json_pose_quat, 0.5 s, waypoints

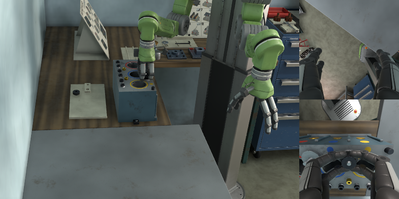R 336 -109 156, 0 0 -100, 53 85 0, 6, tips 18 -12 130, 18 9 130, -18 8 130, -18 -4 130. L 417 481 291, 0 0 -100, 0 -100 0, 126, tips 18 74 147, 18 -74 147, -18 -74 147, -18 74 147. Base. Camera 1465 1076 1017, -60 -61 -51, -74 67 6
{"right": {"position": [0.336, -0.109, 0.156], "rotation": [0.001, 0.277, 0.961, 0.001], "gripper": 0.006, "thumb": [0.018, -0.012, 0.130], "index": [0.018, 0.009, 0.130], "middle": [-0.018, 0.008, 0.130], "ring": [-0.018, -0.004, 0.130]}, "left": {"position": [0.417, 0.481, 0.291], "rotation": [0.001, 1.000, 0.000, -0.001], "gripper": 0.126, "thumb": [0.018, 0.074, 0.147], "index": [0.018, -0.074, 0.147], "middle": [-0.018, -0.074, 0.147], "ring": [-0.018, 0.074, 0.147]}, "base": [0.000, 0.000, 0.000]}

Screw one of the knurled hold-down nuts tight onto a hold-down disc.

{"right": {"position": [0.334, -0.110, 0.166], "rotation": [0.002, 0.282, 0.960, 0.001], "gripper": 0.046, "thumb": [0.018, -0.031, 0.132], "index": [0.018, 0.029, 0.131], "middle": [-0.018, 0.030, 0.131], "ring": [-0.018, -0.030, 0.130]}, "left": {"position": [0.417, 0.480, 0.292]}}
